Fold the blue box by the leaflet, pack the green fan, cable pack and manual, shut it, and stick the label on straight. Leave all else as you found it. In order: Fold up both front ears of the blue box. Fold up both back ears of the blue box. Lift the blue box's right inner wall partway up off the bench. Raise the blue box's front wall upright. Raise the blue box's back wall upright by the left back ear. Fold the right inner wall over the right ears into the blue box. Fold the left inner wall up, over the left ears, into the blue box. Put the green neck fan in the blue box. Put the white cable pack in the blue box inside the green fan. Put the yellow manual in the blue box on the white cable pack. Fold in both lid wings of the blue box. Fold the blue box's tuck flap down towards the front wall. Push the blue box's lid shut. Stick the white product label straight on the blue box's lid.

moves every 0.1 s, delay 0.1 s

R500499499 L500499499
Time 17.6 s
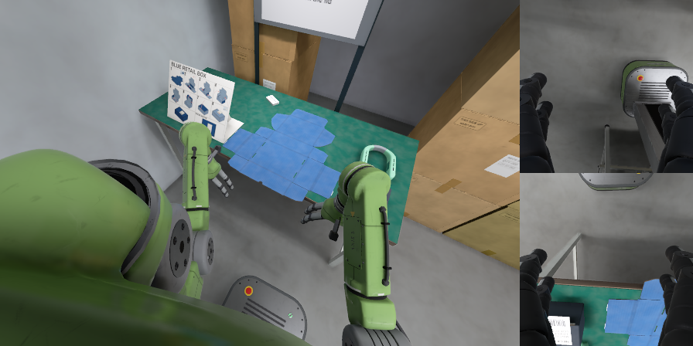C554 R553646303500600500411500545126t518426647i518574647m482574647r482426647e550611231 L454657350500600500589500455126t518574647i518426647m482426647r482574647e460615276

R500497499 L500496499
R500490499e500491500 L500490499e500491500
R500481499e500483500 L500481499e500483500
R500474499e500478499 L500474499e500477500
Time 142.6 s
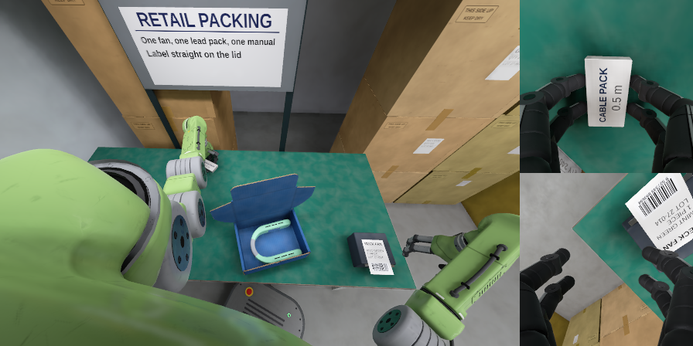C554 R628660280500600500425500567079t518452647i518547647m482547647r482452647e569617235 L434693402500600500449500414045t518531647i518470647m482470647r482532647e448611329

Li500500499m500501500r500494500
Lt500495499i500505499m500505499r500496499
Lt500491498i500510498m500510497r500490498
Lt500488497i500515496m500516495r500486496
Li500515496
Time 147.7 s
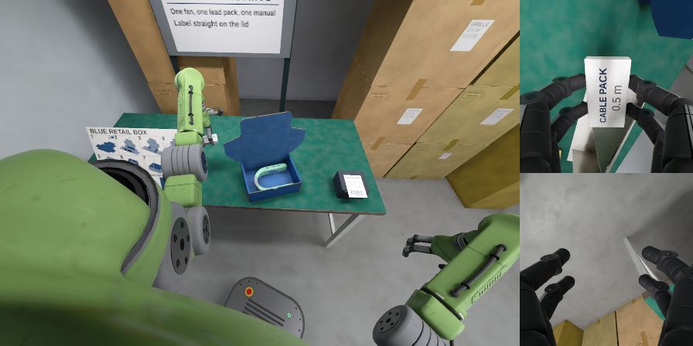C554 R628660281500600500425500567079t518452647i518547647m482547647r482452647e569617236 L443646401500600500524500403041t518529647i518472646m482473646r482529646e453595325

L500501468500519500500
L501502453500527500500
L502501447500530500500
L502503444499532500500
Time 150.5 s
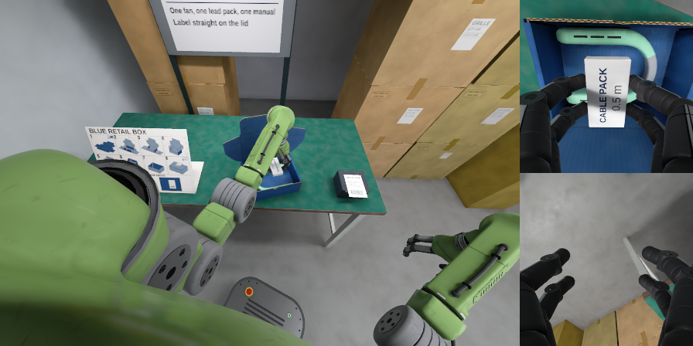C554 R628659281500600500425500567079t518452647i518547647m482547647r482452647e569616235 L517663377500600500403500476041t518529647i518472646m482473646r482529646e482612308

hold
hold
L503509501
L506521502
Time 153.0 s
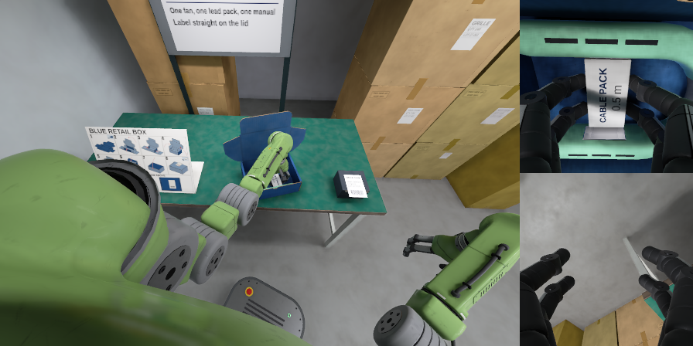C554 R628659280500600500425500567079t518452647i518547647m482547647r482452647e569616235 L519692378500600500403500476041t518529647i518472646m482473646r482530646e484620310

Lt500502500i500499500m500499500r500502500
Lt500502500i500498500m500498500r500502500
Lt500503500i500498500m500498500r500502500
Lt500506500i500493500m500492500r500506500
Lm500493500r500505500
hold
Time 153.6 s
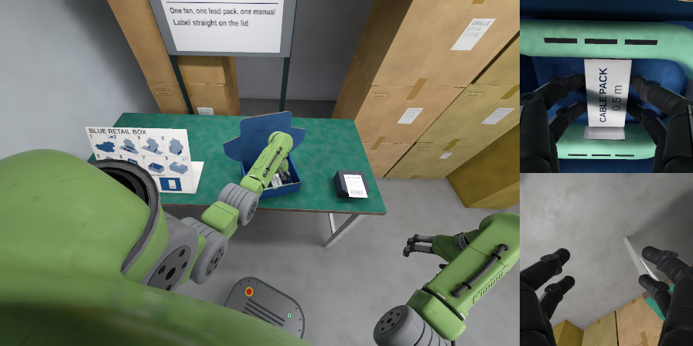C554 R628659280500600500425500567079t518452647i518547647m482547647r482452647e569616235 L519692378500600500403500476050t518534647i518468647m482469647r482533647e484620310

Lt500501500r500501500
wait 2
L499497499
L499494499
L499485500
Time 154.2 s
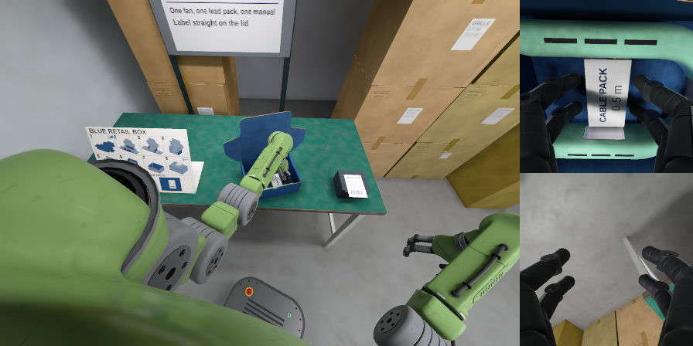C554 R628659280500600500425500567079t518452647i518547647m482547647r482452647e569616235 L519692378500600500403500476058t518537647i518463647m482463647r482537647e484620310

L499473500
L500461499
L500453499
L499452499
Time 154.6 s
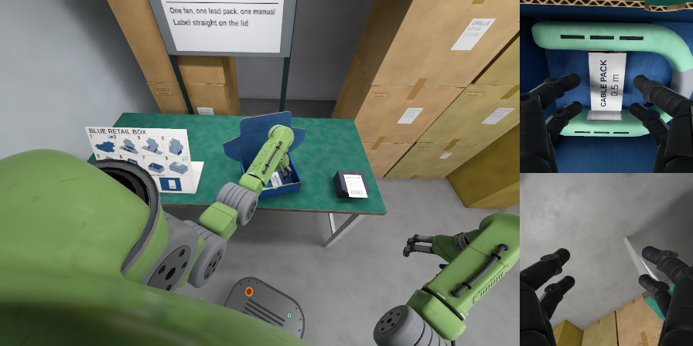C554 R628659280500600500425500567079t518452647i518547647m482547647r482452647e569616235 L519682378500600500403500476058t518537647i518463647m482463647r482537647e483618309

L499457499
L499469499
L500485500
hold
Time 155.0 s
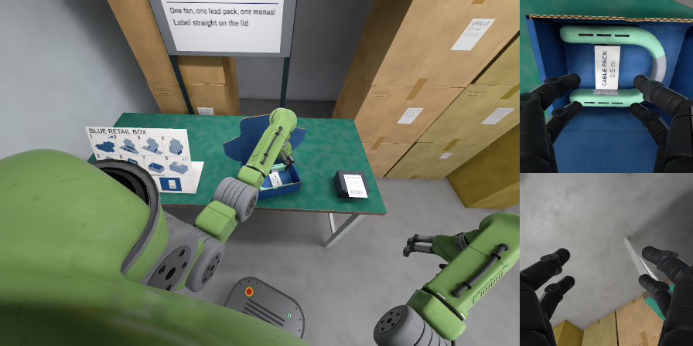C554 R628659281500600500425500567079t518452647i518547647m482547647r482452647e569616236 L519666378500600501403500476058t518537647i518463647m482463647r482537647e484611310

L499500499
hold
R499497499e500498500 L499497499e500499501
R499491499e500492500 L499491499e500493501
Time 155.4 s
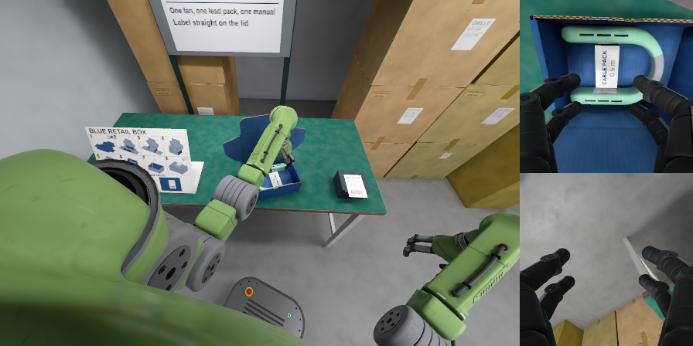C554 R628659280500600500425500567079t518452647i518547647m482547647r482452647e569616235 L519664378500600500403500476058t518537647i518463647m482463647r482537647e484611310

R499483499e501486501 L499482499e501486502
R499478499e502482501 L499478499e501482502
R499480499e501482501 L499480499e501482502
R499481499e501483501 L499482499e501482502
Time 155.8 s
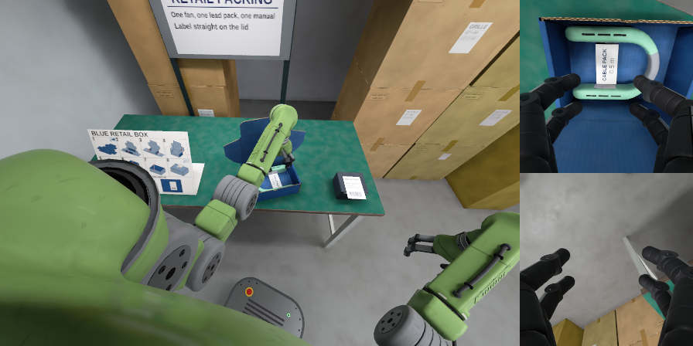C554 R628658280500600500425500567079t518452647i518547647m482547647r482452647e569615235 L519662378500600500403500476058t518537647i518463647m482463647r482537647e484611310

R499483499e501484501 L499484500e501483502
R500483499e501483501 L500483500e501483502
R499483499e501483501 L499483499e501484501
R499483499e501484501 L499483499e501484501
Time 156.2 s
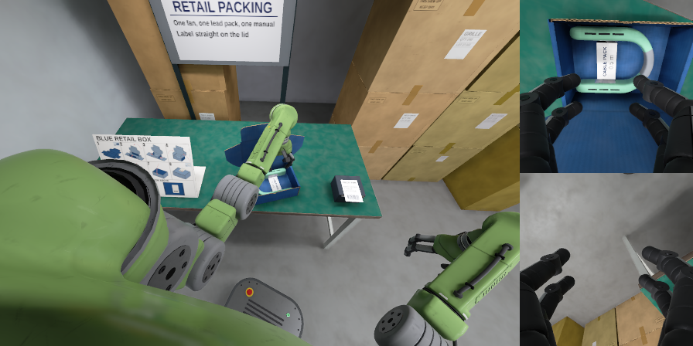C554 R628658280500600500425500567079t518452647i518547647m482547647r482452647e569615235 L519662378500600500403500476058t518537647i518463647m482463647r482537647e484610310

R499484499e501485501 L499485499e500485501
R499487499e500486500 L499487499e500485501
Re500491500 L499493499e500489500
Re500496500 Le500495500
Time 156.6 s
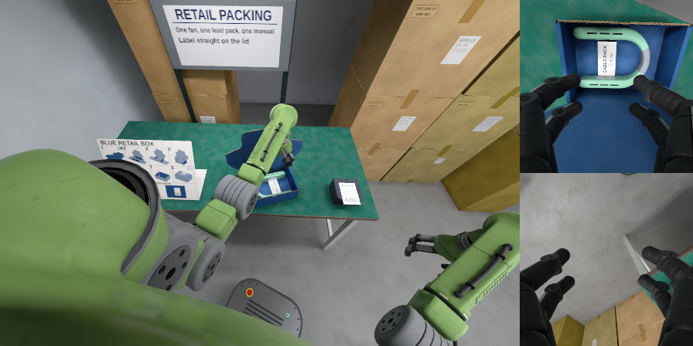C554 R628658280500600500425500567079t518452647i518547647m482547647r482452647e569615235 L519663378500600500403500476058t518537647i518463647m482463647r482537647e484611310

hold
hold
hold
L486498496t500503500i500497500m500497500r500503500
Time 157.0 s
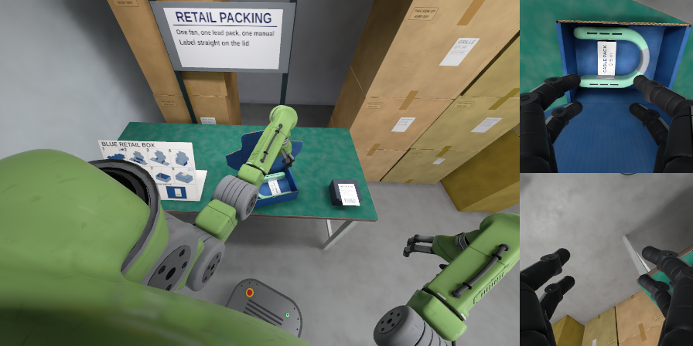C554 R628659280500600500425500567079t518452647i518547647m482547647r482452647e568615235 L519664378500600500403500476058t518537647i518463647m482463647r482537647e484611310

L470497492499500500500t500508500i500491500m500491500r500509500
L454496488t500514500i500486500m500486500r500514500
L444495486498501499500t500517500i500482500m500482500r500518500
L438496485t500518500i500481500m500481500r500519500
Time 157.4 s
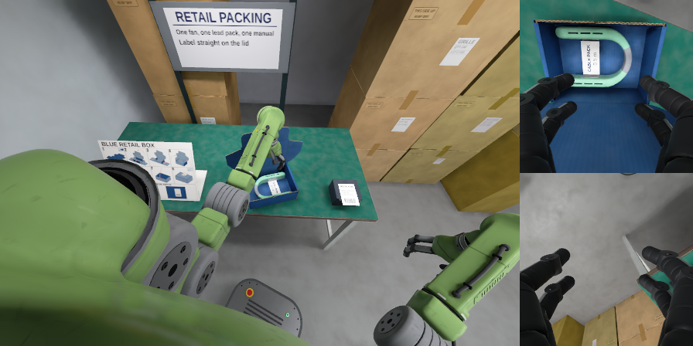C554 R628659280500600500425500567079t518452647i518547647m482547647r482452647e568615235 L509663376500600500403500476072t518544647i518456647m482456647r482544647e478613306

R499499500 L437496486498501500500t500514500i500485500m500485500r500515500
L437495486497501500500t500508499
L438493487497501500500
L438491489497501501500
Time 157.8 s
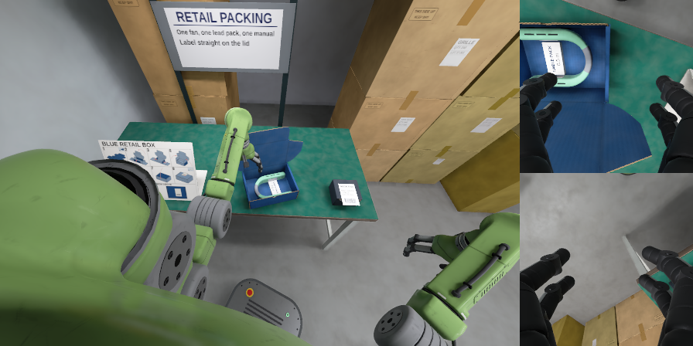C554 R628659281500600500425500567079t518452647i518547647m482547647r482452647e569615236 L481661370502600497402501478110t518563647i518437647m482437647r482563647e467615298

L437488491498502501500
L437486492498502500500e482487499
L438485493498501500500
L438483495498501501500
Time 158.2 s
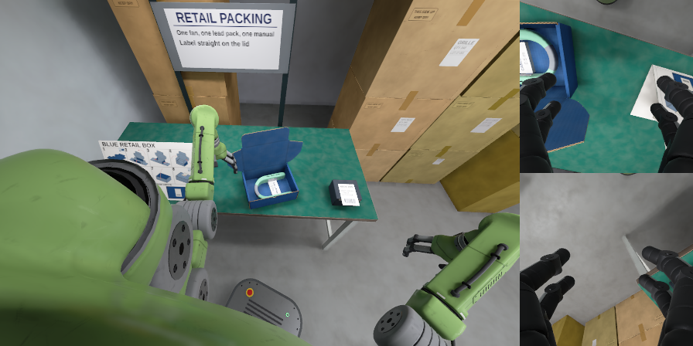C554 R628660281500600500425500567079t518452647i518547647m482547647r482452647e569616236 L455657366502600494402501480111t518564646i518436647m482436647r482564647e459613295

L439482496498501501500
L439481496498501500500
L439482494498501500500
L439484491498501501500
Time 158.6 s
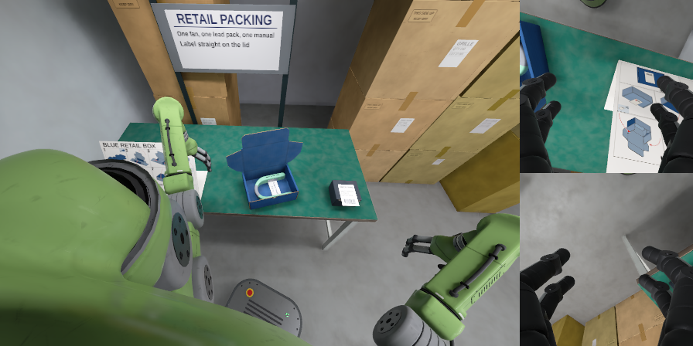C554 R628660281500600500425500567079t518452647i518547647m482547647r482452647e569616236 L430650365503600491402501481111t518564646i518436647m482436647r482564647e451607298

L439485489498501501500
L440487487498501501500
L440488485498501501500
L440490483
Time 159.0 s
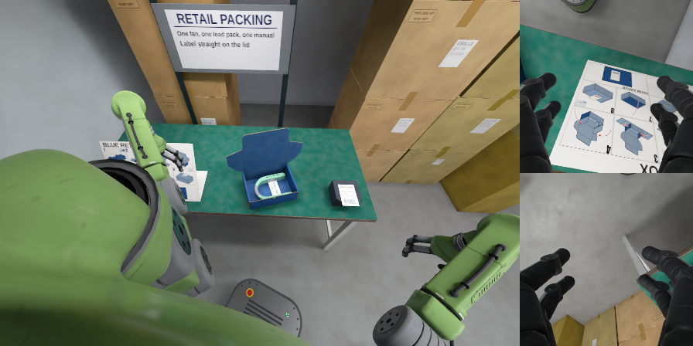C554 R628660281500600500425500567079t518452647i518547647m482547647r482452647e569616235 L405645360503599488401501483111t518564646i518436647m482436647r482564647e441602302

L440492481499501500500
L440493480498501500500
L440493480498501501500
L441493480498501501500
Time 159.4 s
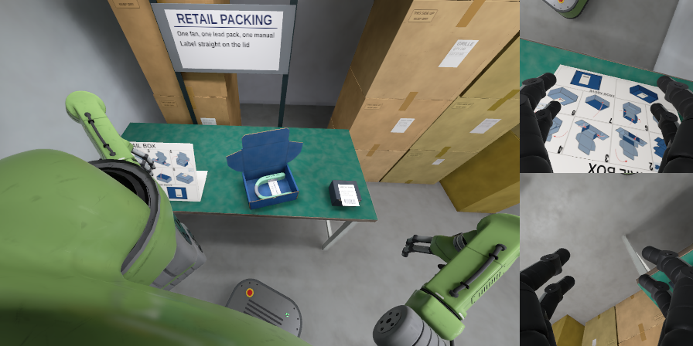C554 R628660281500600500425500567079t518452647i518547647m482547647r482452647e569616235 L383642354504599486401501484111t518564646i518436647m482436647r482564647e428598305

L444494481499501501500
L453494484499501501500
L464495487
L480496492
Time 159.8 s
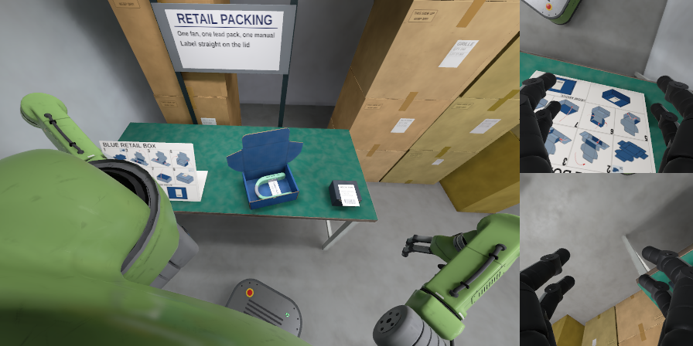C554 R629660281500600500425500567079t518452647i518547647m482547647r482452647e569616235 L360640347504598483401501485111t518564646i518436647m482436647r482564647e414595307

hold
hold
Le503480499
hold
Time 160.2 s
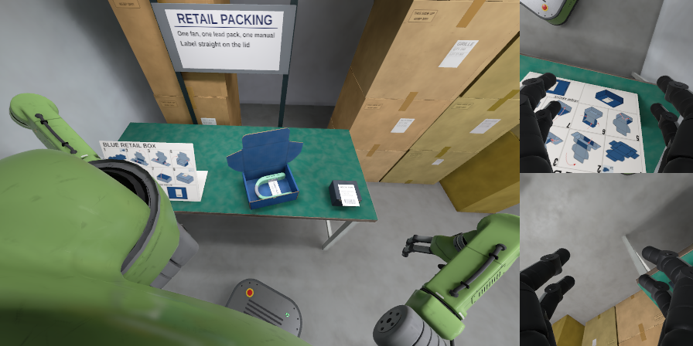C554 R629660281500600500425500567079t518452647i518547647m482547647r482452647e569616236 L355639345503598483401500486111t518564646i518436647m482436647r482564647e411595307

hold
hold
L501500498
hold
